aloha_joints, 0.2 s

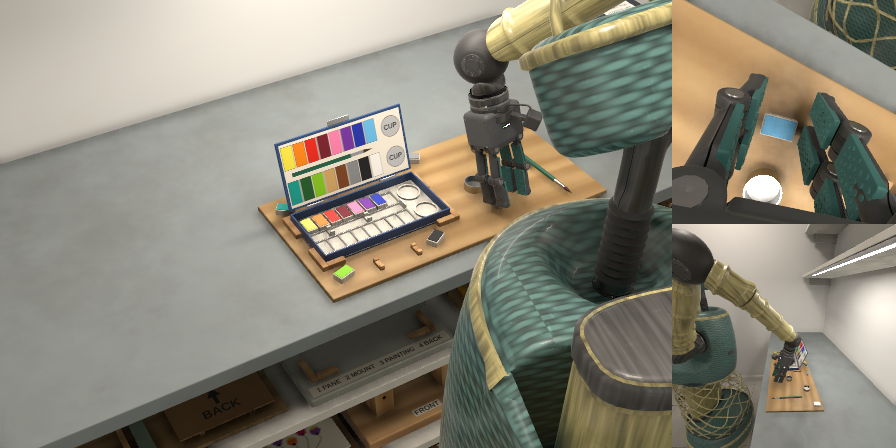R joints 140 18 34 116 -39 -65 24, 570 -109 806, -29 -16 -94, -46 89 -1, 38. Torso joints 417. Camera -638 466 1827, 75 -18 -64, -23 -97 -1
[2.449, 0.320, 0.597, 2.030, -0.688, -1.143, 0.425, 0.34, 0.417]

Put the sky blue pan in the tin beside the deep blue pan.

[2.445, 0.318, 0.594, 2.032, -0.691, -1.134, 0.427, 0.34, 0.417]
